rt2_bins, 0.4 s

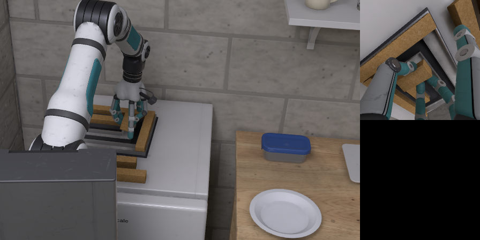R 635 -151 930, -6 12 -99, 19 98 11, 28, tips 0 -23 146, 92 -30 144, 12 18 146, -12 18 146, -89 -29 145. Base. Camera -1000 -148 2016, 83 -9 -55, -8 -100 5

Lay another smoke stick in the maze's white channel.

0 127 128 127 128 128 128 234 128 128 128 126 129 128 129 128 128 127 128 129 128 128 128 128 128 128
